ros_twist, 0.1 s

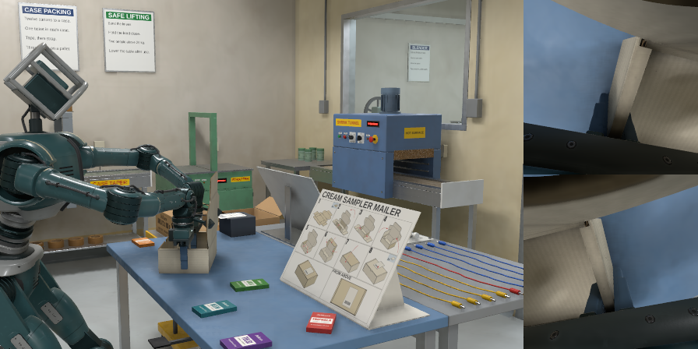R 472 -62 829, 1 0 -100, -10 -99 0, 9. L 493 173 815, 0 0 -100, -11 -99 0, 9. Base. Camera 573 -1798 1327, 8 99 -13, 100 -8 -1

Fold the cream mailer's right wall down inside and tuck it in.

right_twist: {linear: {x: 0.001, y: 0.010, z: 0.060}, angular: {x: 0.00, y: 0.00, z: 0.00}}
right_gripper: {position: 0.034}
left_twist: {linear: {x: 0.000, y: 0.000, z: 0.000}, angular: {x: 0.00, y: 0.00, z: 0.00}}
left_gripper: {position: 0.034}
cmd_vel: {linear: {x: 0.000, y: 0.000}, angular: {z: 0.00}}
